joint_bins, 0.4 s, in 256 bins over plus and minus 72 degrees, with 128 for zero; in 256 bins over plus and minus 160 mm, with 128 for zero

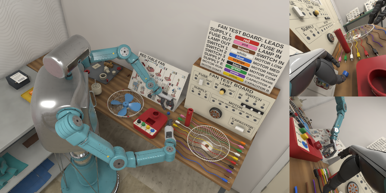R joints 42 14 -17 53 102 -66 -107, 594 -94 92, 40 59 -70, 1 76 65, 96, tips 15 -12 123, 21 106 124, 4 106 125. L joints 98 18 -145 70 -28 -9 169, 630 123 53, 10 -28 -95, -95 27 -18, 18, tips 15 -24 124, 15 -70 125, 6 -43 74. Torso joints 349. Base. Camera 265 -932 1281, 13 69 -71, 99 -16 2

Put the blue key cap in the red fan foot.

128 128 128 127 128 128 128 255 128 128 128 128 128 128 128 128 128 118 138 143 134 149 115 115 47 128 128 128 128 128 128 128 128 128 129 128 128 128
